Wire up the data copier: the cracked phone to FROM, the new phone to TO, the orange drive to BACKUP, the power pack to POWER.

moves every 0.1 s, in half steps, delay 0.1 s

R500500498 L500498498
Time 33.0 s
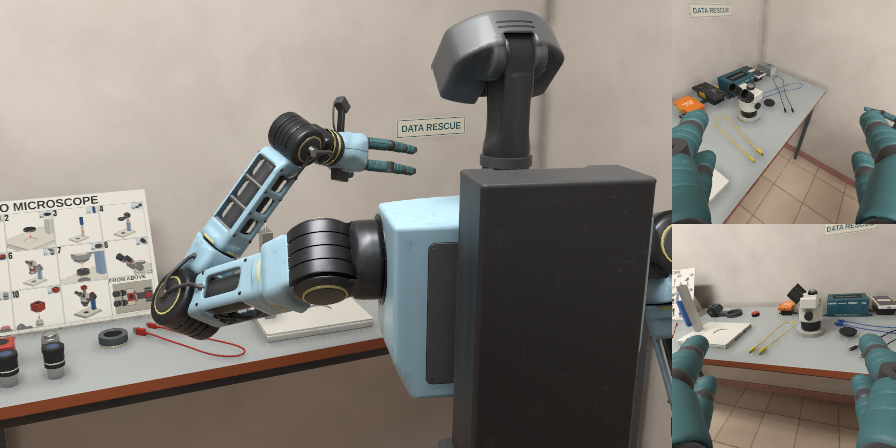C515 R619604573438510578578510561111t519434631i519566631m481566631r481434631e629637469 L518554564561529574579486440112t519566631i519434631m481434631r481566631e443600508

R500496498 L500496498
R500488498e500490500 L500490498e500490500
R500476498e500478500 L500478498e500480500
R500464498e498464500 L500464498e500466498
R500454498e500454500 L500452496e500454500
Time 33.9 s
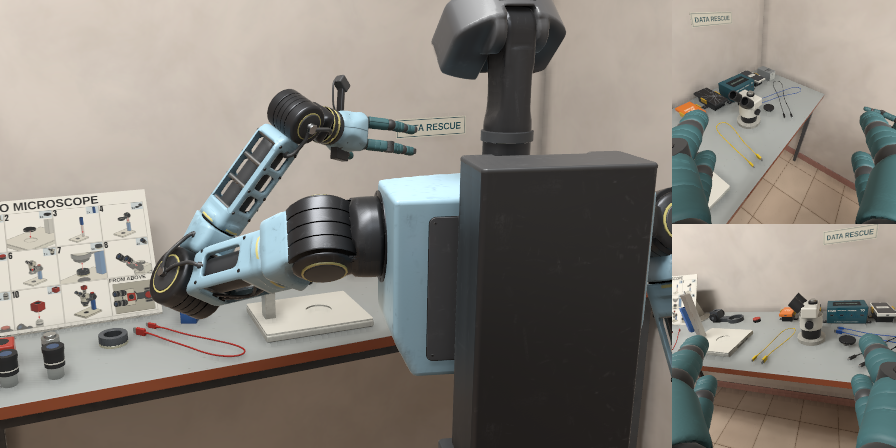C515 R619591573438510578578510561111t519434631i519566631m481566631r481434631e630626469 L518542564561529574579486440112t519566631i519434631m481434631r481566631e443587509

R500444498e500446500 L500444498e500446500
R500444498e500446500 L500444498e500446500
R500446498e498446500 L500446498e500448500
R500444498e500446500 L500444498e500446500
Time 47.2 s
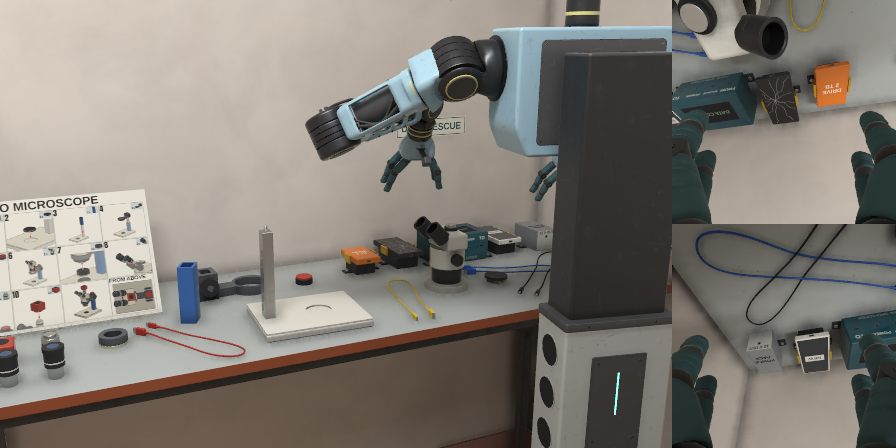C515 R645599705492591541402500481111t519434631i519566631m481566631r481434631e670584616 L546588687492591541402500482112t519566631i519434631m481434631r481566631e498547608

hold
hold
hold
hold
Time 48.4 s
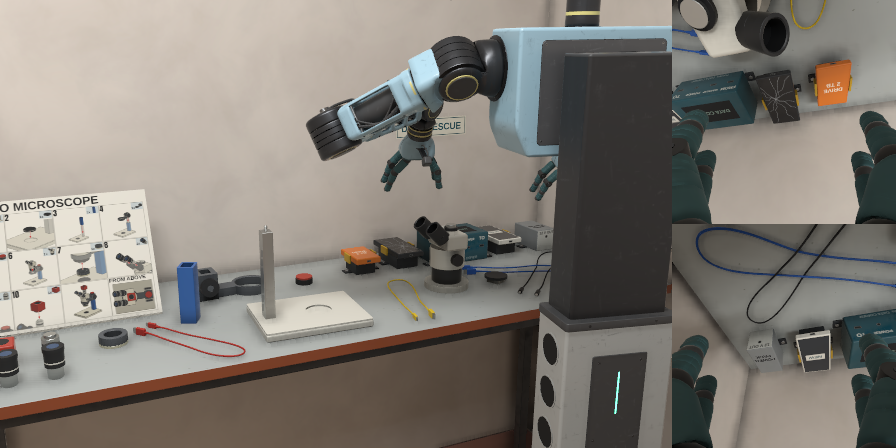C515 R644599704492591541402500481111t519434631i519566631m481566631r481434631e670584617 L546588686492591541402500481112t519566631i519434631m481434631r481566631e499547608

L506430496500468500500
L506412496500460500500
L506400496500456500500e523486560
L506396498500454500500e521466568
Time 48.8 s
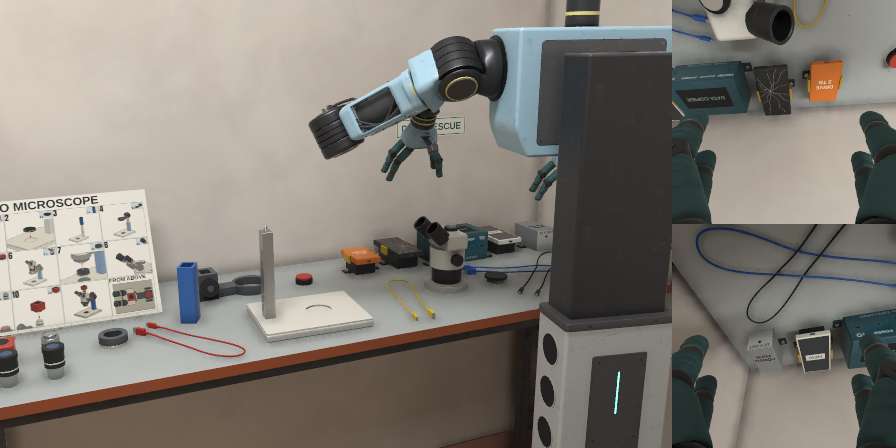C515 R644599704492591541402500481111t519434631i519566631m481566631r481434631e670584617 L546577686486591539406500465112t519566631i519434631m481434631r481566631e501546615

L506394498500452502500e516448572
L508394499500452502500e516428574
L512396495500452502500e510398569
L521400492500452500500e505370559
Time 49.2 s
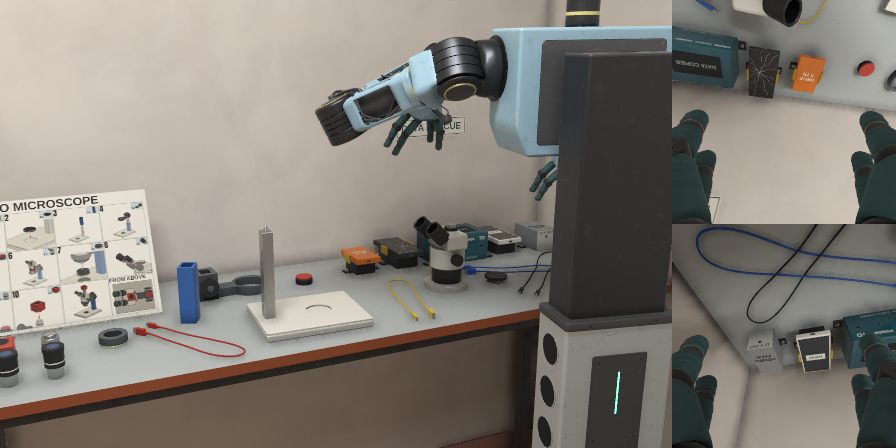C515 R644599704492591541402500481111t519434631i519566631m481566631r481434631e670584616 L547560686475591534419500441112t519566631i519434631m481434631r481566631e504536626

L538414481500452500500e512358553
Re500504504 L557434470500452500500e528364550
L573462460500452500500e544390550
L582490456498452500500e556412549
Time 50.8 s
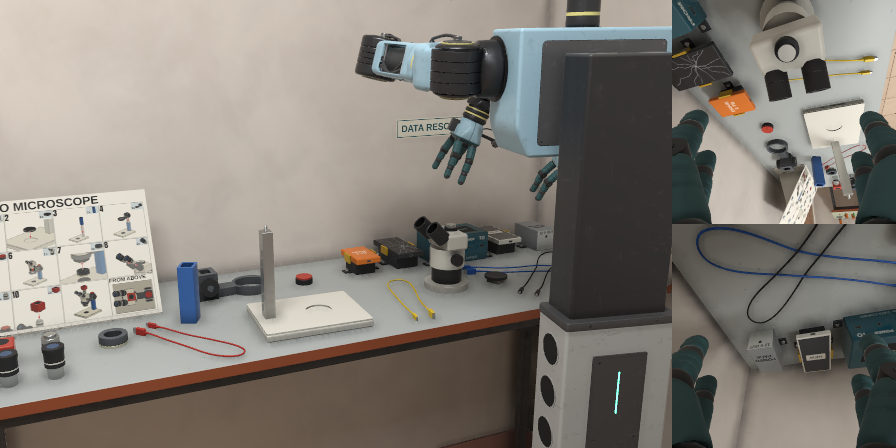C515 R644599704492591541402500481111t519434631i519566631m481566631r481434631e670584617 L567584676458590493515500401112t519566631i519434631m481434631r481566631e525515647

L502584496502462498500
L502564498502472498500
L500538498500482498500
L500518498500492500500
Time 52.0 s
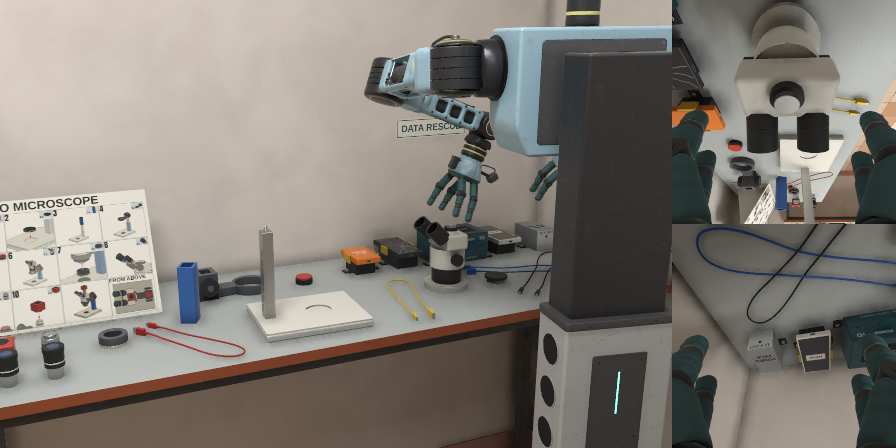C515 R644599704492591541402500481111t519434631i519566631m481566631r481434631e670584616 L569607675459590487530500405112t519566631i519434631m481434631r481566631e530527649

L502580496502516498500
L500566496
L500548496
L500528498
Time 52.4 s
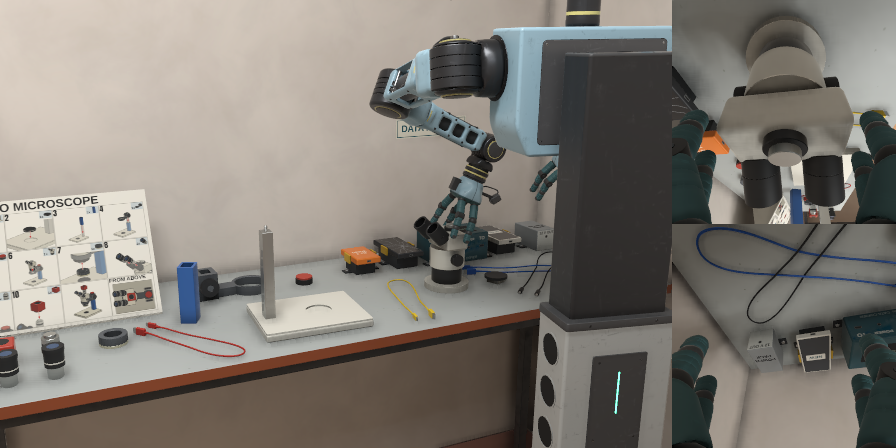C515 R644599704492591541402500481111t519434631i519566631m481566631r481434631e670584616 L569619675459591490524500403112t519566631i519434631m481434631r481566631e532533648

hold
hold
hold
L500498498500500500500
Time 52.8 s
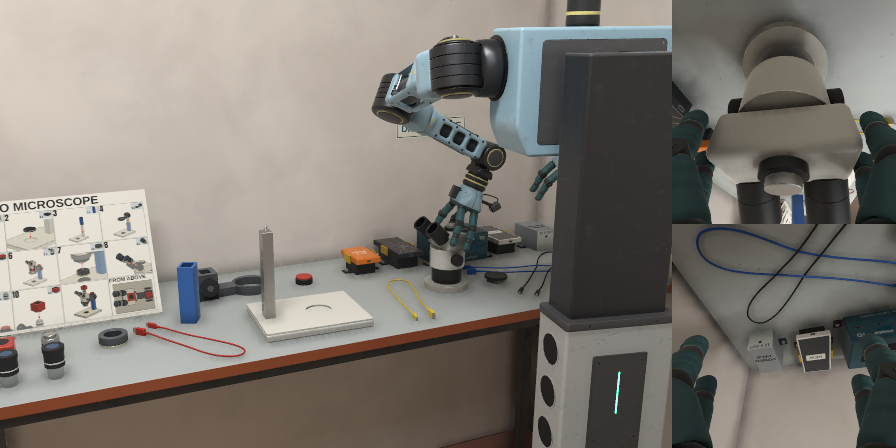C515 R645599704492591541402500481111t519434631i519566631m481566631r481434631e670584616 L569621675459591490524500403112t519566631i519434631m481434631r481567631e533534648

hold
Lt500495500i500505500m500505500
hold
Lt500495500i500505500m500505500
Lt500495500i500504500m500504500
Lt500495500i500505500m500505500
Lt500499500i500499500
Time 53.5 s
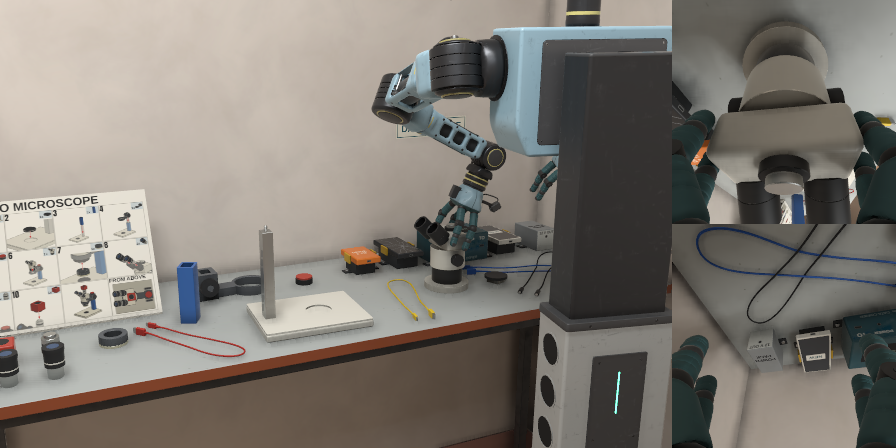C515 R645599704492591541402500481111t519434631i519566631m481566631r481434631e670584616 L569621675459591490524500403104t519559631i519439631m481442631r481567631e533534648

Lt500502500i500499500m500501500
Lt500487502i500520503m500517503r500480505
Lt500473502i500541501m500536501r500460506
Lt500463499i500555495m500551495r500444501
hold
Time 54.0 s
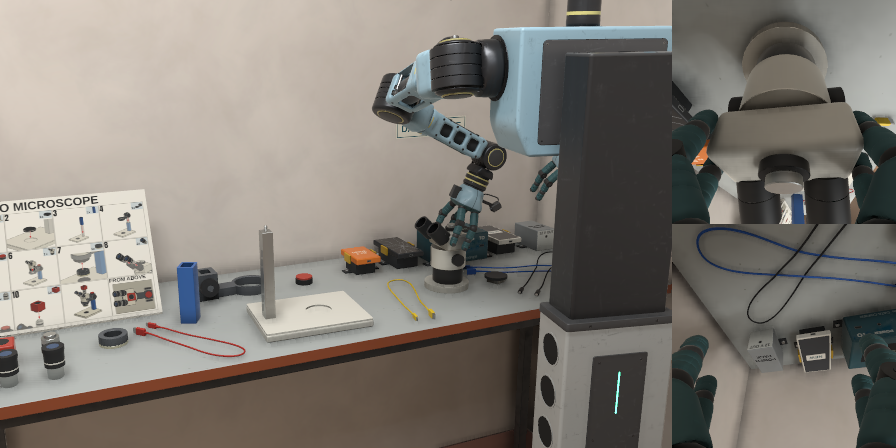C515 R645599704492591541402500481111t519434631i519566631m481566631r481434631e670583616 L569621675459591490524500403097t519555631i519442631m481445632r481562632e533534648

Lm500550494
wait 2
L494490500
L490474501
L480444504e474462500
L471416508500498500500e462444497
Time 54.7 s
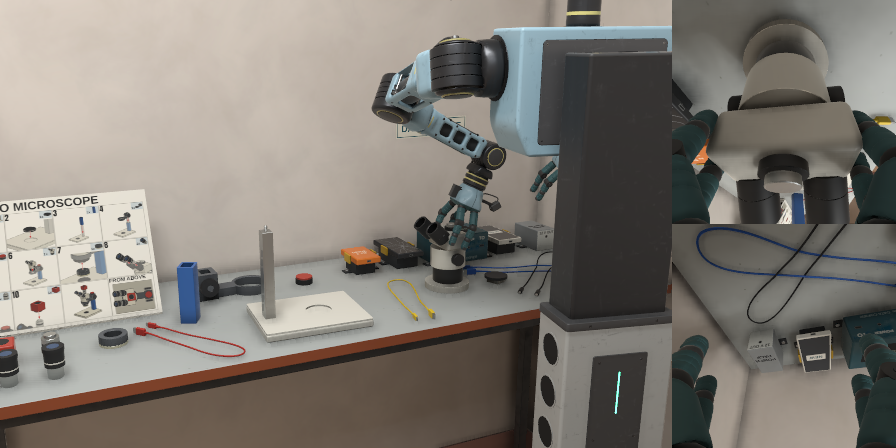C515 R644599705492591541402500481111t519434631i519566631m481566631r481434631e670584617 L568618675459591490524500403097t519555631i519442631m481446632r481561632e531532648

L457400513500496500500
L438410517500494500500
L420436526r500450500
L405464530500494502500
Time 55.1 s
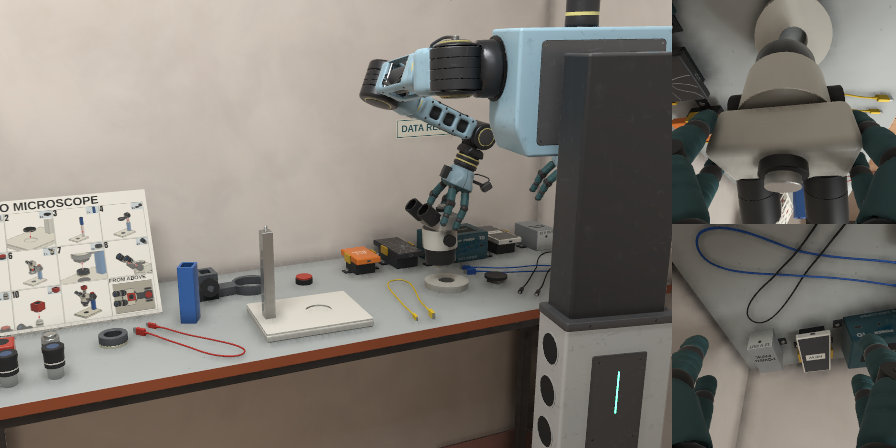C515 R645599704492591541402500481111t519434631i519566631m481566631r481434631e670584616 L559605678460591489526500403097t519554631i519442631m481446632r481561632e522523646

L397482534
L395490534500494502500
L395492532e466490477
L395492532500494502500e470492477
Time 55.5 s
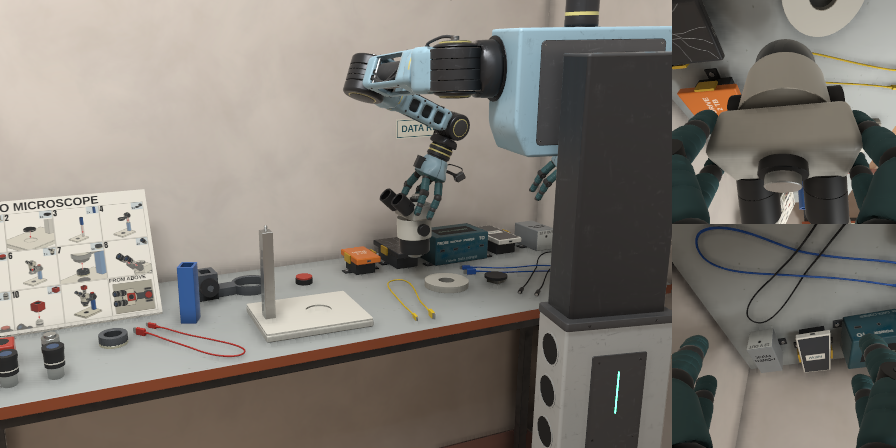C515 R644599705492591541402500481111t519434631i519566631m481566631r481434631e670584616 L541604684460591488528499404097t519554631i519442631m481446632r481561632e515522641

L395492532e475492482
L395492532502494502500e477494482
L395492534e483496487
L397490534502494502500
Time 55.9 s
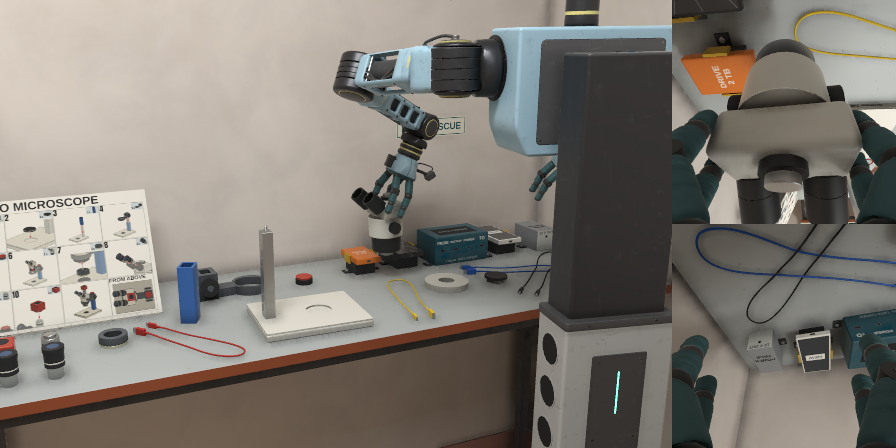C515 R644599705492591541402500481111t519434631i519566631m481566631r481434631e670584616 L524604690460591486531499405097t519554631i519442631m481446632r481561632e510521637

L397490534
L397492532500496502500
L397492532500496502500
L399498532500494502500
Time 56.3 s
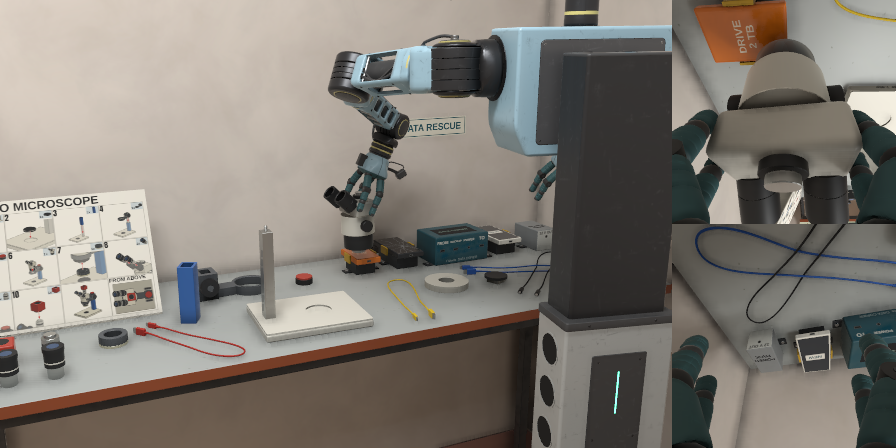C515 R644599704492591541402500481111t519434631i519566631m481566631r481434631e670583616 L506604695461591485534499406097t519554631i519442631m481446632r481561632e509522636

L407514531i501554495m501550494r501451501
L418536527502494502500
L436562521
L455578514502496502500
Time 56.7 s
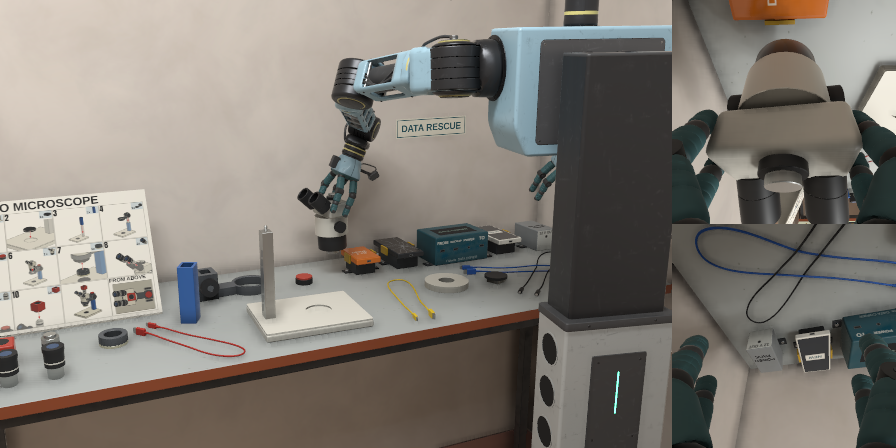C515 R644599705492591541402500481111t519434631i519566631m481566631r481434631e670583616 L491610700461591484537499407097t519554631i519442631m481446632r481561632e514528639

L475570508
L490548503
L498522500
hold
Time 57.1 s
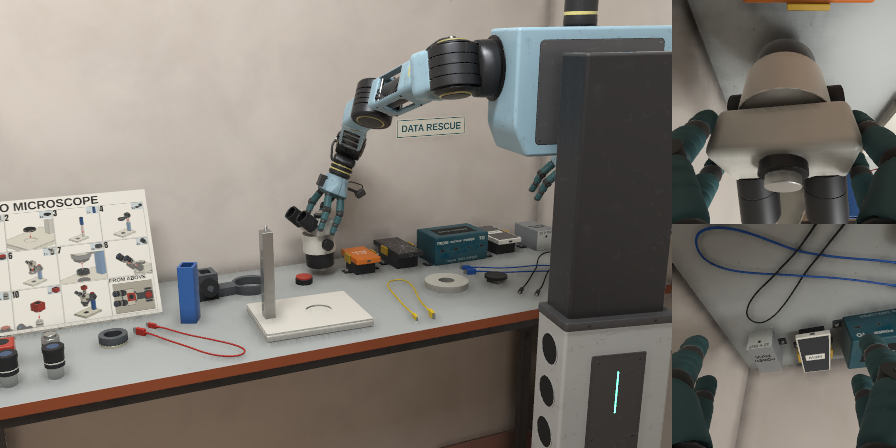C515 R644599705492591541402500481111t519434631i519566631m481566631r481434631e670583616 L487620702462591483538499408097t519554631i519442631m481446632r481561632e524537643

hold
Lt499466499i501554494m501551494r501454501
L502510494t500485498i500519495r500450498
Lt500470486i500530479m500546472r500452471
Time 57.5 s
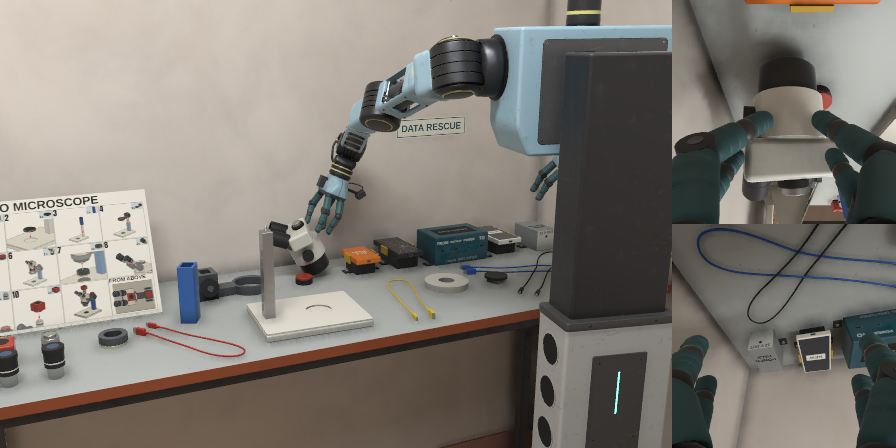C515 R645599704492591541402500481111t519434631i519566631m481566631r481434631e670583616 L487620702461591484538500407013t519522631i519493627m481489629r481519635e525538643

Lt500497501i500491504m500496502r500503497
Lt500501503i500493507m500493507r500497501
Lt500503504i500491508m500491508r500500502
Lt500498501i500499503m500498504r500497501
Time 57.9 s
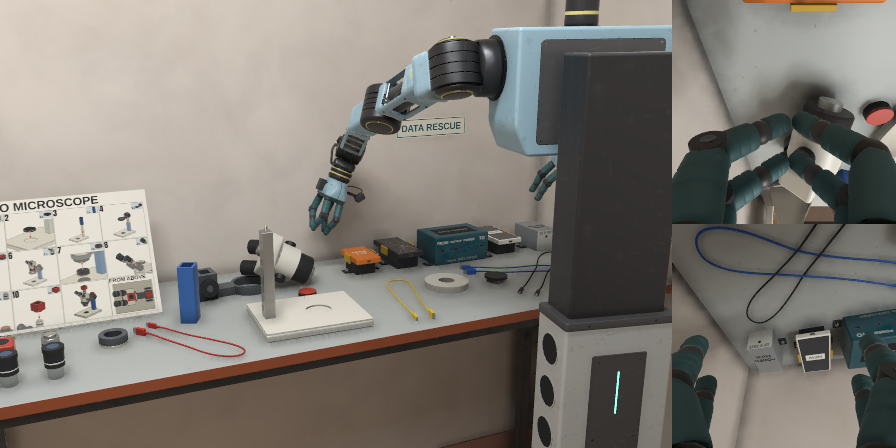C515 R644599704492591541402500481111t519434631i519566631m481566631r481434631e670583616 L487621702461591484538500407008t519516631i519492630m481491630r481509631e526539643

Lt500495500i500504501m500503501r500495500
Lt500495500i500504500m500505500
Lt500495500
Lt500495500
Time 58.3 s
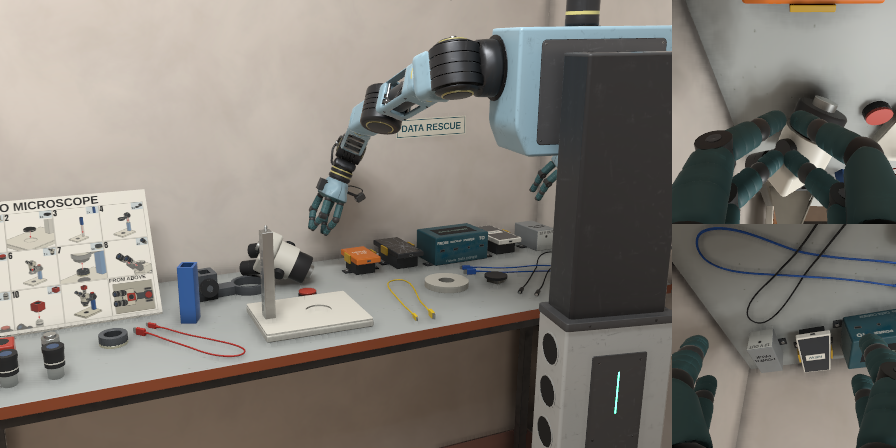C515 R644599704492591541402500481111t519434631i519566631m481566631r481434631e670583616 L487621702461591484538500407000t519511631i519495631m481493632r481507632e526539643

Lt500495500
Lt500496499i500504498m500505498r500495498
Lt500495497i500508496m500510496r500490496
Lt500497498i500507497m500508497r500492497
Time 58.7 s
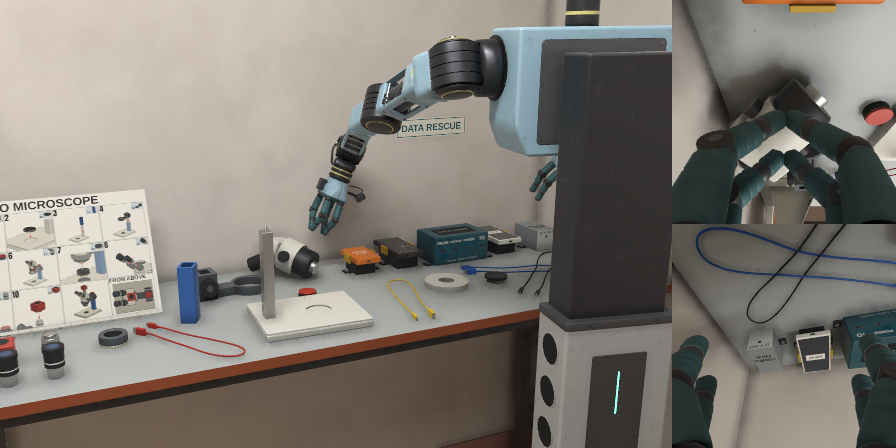C515 R644599704492591541402500481111t519434631i519566631m481566631r481434631e670583616 L487621702461591484538500407000t519508631i519495631m481494632r481506632e526539643

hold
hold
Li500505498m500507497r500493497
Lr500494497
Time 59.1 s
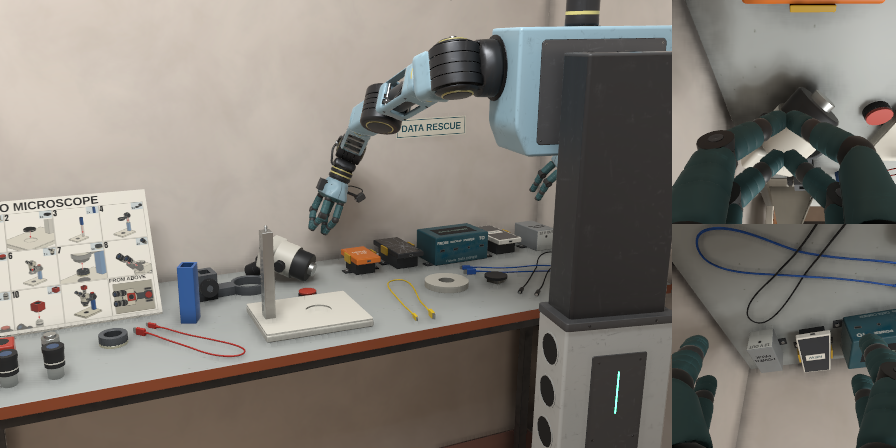C515 R644599704492591541402500481111t519434631i519566631m481566631r481434631e670583616 L487621702461591484538500407000t519508631i519495631m481494632r481506632e526539643

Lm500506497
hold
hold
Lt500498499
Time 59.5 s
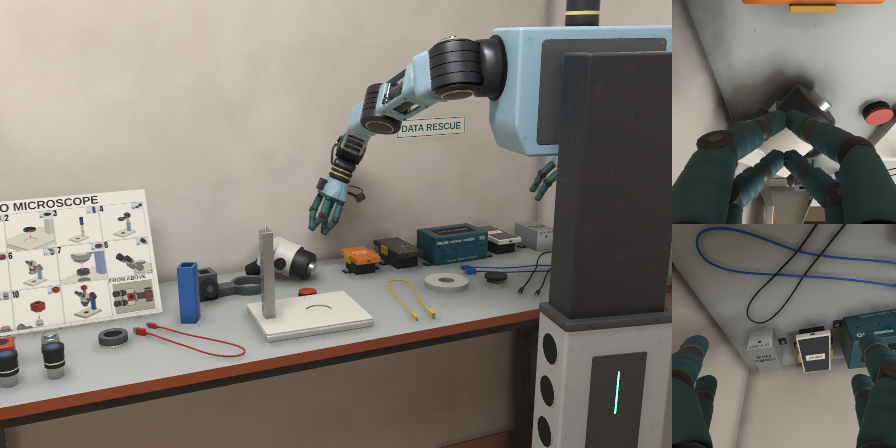C515 R644599704492591541402500481111t519434631i519566631m481566631r481434631e670583616 L487621702461591484538500407000t519508631i519495631m481494632r481506632e526539643

hold
L500494494t500499499i500504498m500505498r500496498
L493478485502504496500t500512504i500489504m500490503r500510503
L482462470503508492500t500539505i500459505m500460505r500540505
L461464443505516484500t500552501i500441501m500442500r500558500
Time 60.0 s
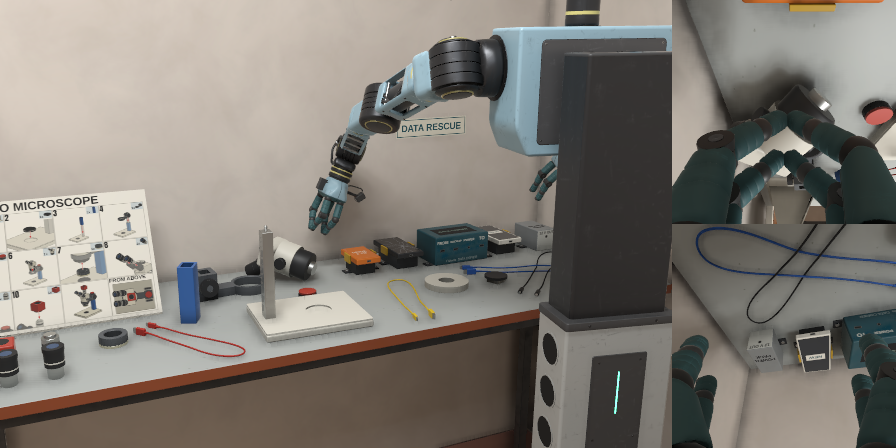C515 R644599705492591541402500481111t519434631i519566631m481566631r481434631e670583616 L486619701461591484537500407008t519515633i519491633m481490633r481511633e519535640

L443476415508524477500t500544496i500449496m500449496r500551496
L430488398508530471500m500470494r500530494
L427494392509532469500
L427498392507532466500i500495498
